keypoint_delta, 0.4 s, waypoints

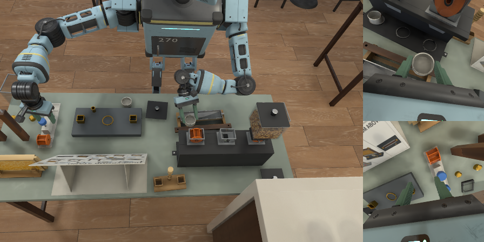R -513 1033 587, 0 100 0, -99 0 13, 55. L 133 1091 655, 26 68 -69, -94 2 -33, 55. Base. Camera 1210, 7 86 51, 100 -8 0

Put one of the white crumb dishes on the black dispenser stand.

R439533538 L488539413559500509529500538 B500500500
